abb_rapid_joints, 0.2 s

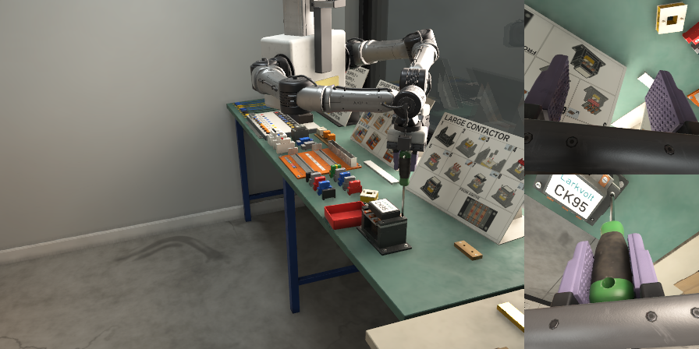R joints 92 30 -91 54 91 -91 88, 689 -288 255, 0 0 -100, 90 44 0, 31. L joints 102 -3 -106 65 109 -77 -18, 573 -106 257, 1 -6 -100, -99 -13 0, 75. Torso joints 389. Base. Camera 1372 -1295 763, -73 55 -40, 63 78 -7
T_ROB_R: MoveAbsJ [92.1,29.9,-90.8,54.2,91.5,-91.4,88.4], vmax, fine, tool0;
T_ROB_R: g_MoveTo 31.5;
T_ROB_L: MoveAbsJ [101.9,-3.4,-106.2,64.5,109.2,-77.2,-18.2], vmax, fine, tool0;
T_ROB_L: g_MoveTo 74.7;
Set_torso [389.1];
Set_base [0.0,0.0,0.0];

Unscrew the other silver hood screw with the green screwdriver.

T_ROB_R: MoveAbsJ [91.8,30.2,-90.1,54.5,90.8,-91.4,58.1], vmax, fine, tool0;
T_ROB_R: g_MoveTo 0.0;
T_ROB_L: MoveAbsJ [102.0,-3.4,-106.1,64.4,109.2,-77.3,-18.3], vmax, fine, tool0;
Set_base [-0.1,0.0,0.0];
